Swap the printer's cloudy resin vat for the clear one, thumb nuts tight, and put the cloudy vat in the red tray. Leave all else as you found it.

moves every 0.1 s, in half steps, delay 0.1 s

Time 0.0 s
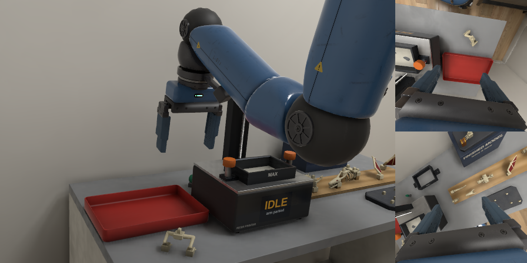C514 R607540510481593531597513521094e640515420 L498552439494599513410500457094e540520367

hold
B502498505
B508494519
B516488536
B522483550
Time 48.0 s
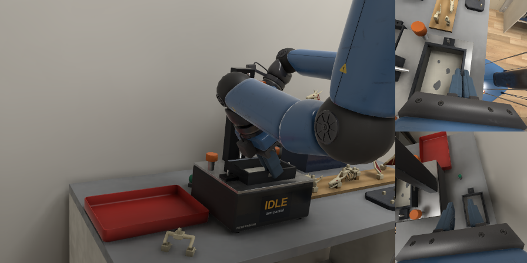C514 R539559527449582473453500588032e611500475 L550570462550582527548500412007e551521372

L501470498
L500458497
L495454496
L491456492
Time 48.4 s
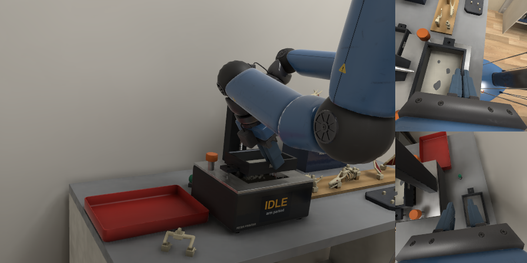C514 R539559527449582473453500588032e611500475 L550564461551582527548499412007e551521372

L469466484
L444476477
L421486473
L407496474
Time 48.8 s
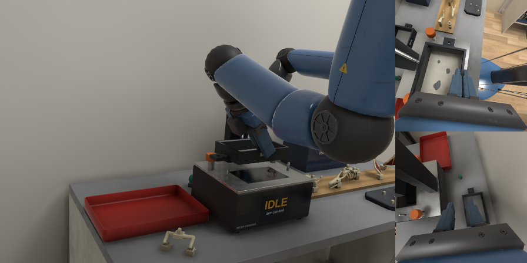C514 R540558526449582473453500588032e611500475 L539557457551582527548500412006e549520372

L399500481
L394500490
L394498495
L394498495
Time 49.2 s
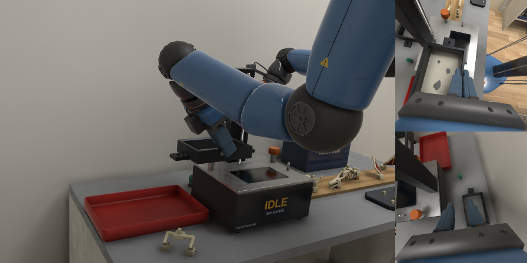C514 R539558526449582473453500588032e611500475 L519557454551582527548499412006e542519376

L394498495
L396500494
L404502493
L419504495
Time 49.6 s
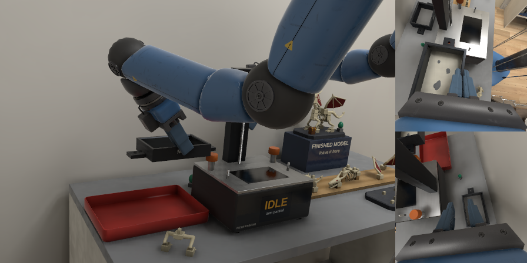C514 R539559527449582473453500588032e611500475 L496557453551582527547499412006e528514384

L446508496
L471508497
L491504498
hold
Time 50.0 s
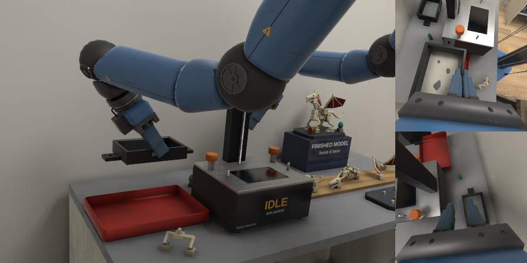C514 R539559526449582473453500588032e611500475 L485559452551582527548499412006e519509388

L500498500
L500498500
hold
R500508500e500508500 L500506500e501508498
R501522498e500522500 L500520500e500522500
